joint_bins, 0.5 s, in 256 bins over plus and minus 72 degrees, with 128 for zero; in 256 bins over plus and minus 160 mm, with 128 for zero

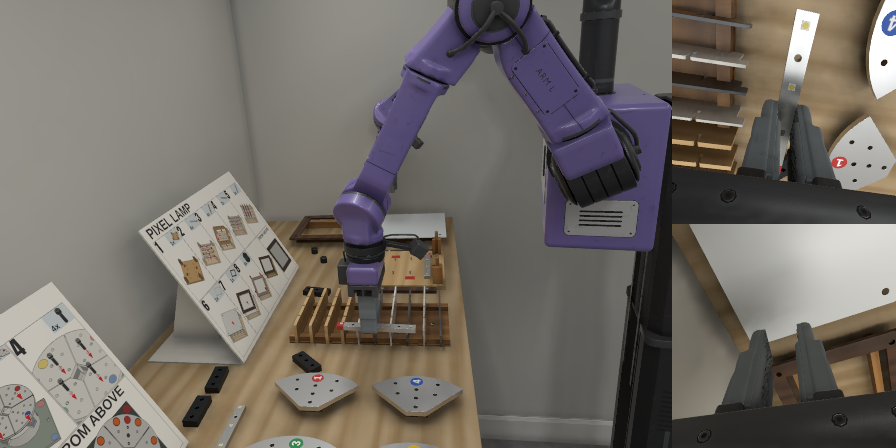R joints 143 19 0 94 -5 -58 18, 530 -340 131, 0 0 -100, 0 100 0, 23. L joints 154 16 -9 124 -13 -34 19, 406 331 81, 0 0 -100, -13 99 0, 13. Torso joints 778. Base. Camera 169 1060 531, 34 -88 -33, -94 -33 -8

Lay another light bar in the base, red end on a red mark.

128 128 128 128 128 128 128 63 124 118 158 125 126 121 121 0 128 128 128 128
